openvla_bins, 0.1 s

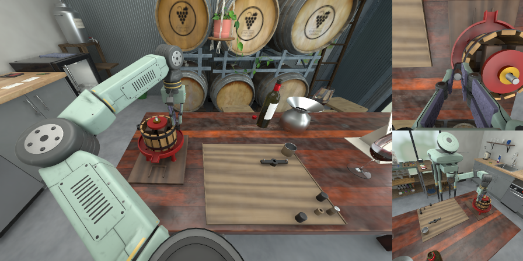R -85 -48 579, 1 77 64, -100 -2 3, 14. Base. Head 0 40. Camera 554, 0 -77 -64

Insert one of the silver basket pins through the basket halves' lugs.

128 129 129 128 128 128 14 128 128 128 128 128
